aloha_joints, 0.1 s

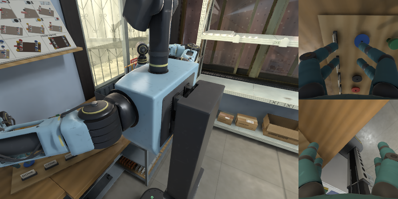R joints 124 84 -113 132 -80 96 1, 347 -302 271, 0 0 -100, -68 -73 0, 112, tips 19 -66 131, 19 66 131, -19 66 131, -19 -66 131. L joints 83 53 -102 73 -88 72 -1, 535 367 94, -1 -1 -100, 94 -35 0, 39, tips 19 27 132, 19 -28 131, -19 -27 131, -19 27 131. Torso joints 828. Base. Camera -184 396 676, 48 -71 -52, -82 -57 0
[1.454, 0.934, -1.788, 1.271, -1.536, 1.255, -0.014, 0.35, 0.019, 0.027, 0.132, 0.019, -0.028, 0.131, -0.019, -0.027, 0.131, -0.019, 0.027, 0.131, 2.163, 1.469, -1.975, 2.308, -1.403, 1.668, 0.018, 1.00, 0.019, -0.066, 0.131, 0.019, 0.066, 0.131, -0.019, 0.066, 0.131, -0.019, -0.066, 0.131, 0.828, 0.000, 0.000, 0.000]

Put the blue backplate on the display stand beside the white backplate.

[1.381, 0.765, -1.781, 1.038, -1.517, 1.208, -0.076, 0.35, 0.019, 0.027, 0.132, 0.019, -0.028, 0.131, -0.019, -0.027, 0.131, -0.019, 0.027, 0.131, 2.163, 1.471, -1.975, 2.306, -1.403, 1.668, 0.015, 1.00, 0.019, -0.066, 0.131, 0.019, 0.066, 0.131, -0.019, 0.066, 0.131, -0.019, -0.066, 0.131, 0.828, 0.000, 0.000, 0.000]
